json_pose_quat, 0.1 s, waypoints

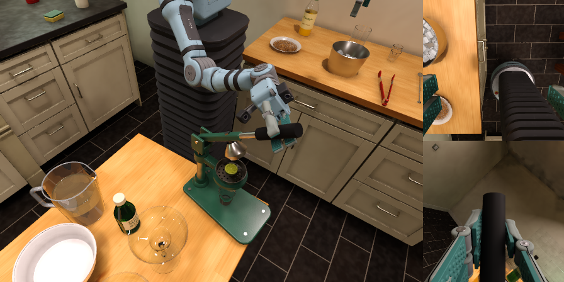R 579 -556 368, 50 -85 15, -65 -25 72, 25. L 553 213 354, 0 0 -100, 0 -100 0, 120. Camera 644 -900 702, -34 58 -74, 83 56 5
{"right": {"position": [0.579, -0.556, 0.368], "rotation": [0.610, 0.646, -0.072, 0.453], "gripper": 0.025}, "left": {"position": [0.553, 0.213, 0.354], "rotation": [0.000, -1.000, 0.000, 0.001], "gripper": 0.120}}

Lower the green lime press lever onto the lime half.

{"right": {"position": [0.599, -0.560, 0.340], "rotation": [0.603, 0.687, -0.027, 0.403], "gripper": 0.018}, "left": {"position": [0.551, 0.212, 0.354]}}
